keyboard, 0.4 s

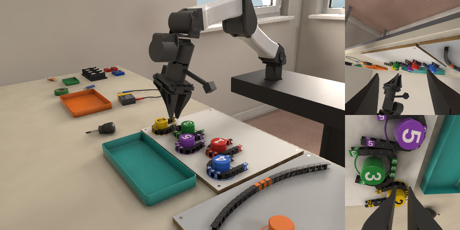R -13 319 762, -31 95 6, -79 -23 -57, 18. L 442 285 653, -77 59 24, -11 25 -96, 75. Camera 392, -2 39 92, 100 6 0

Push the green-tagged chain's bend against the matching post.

R> a2 f8 w3 i3 q29
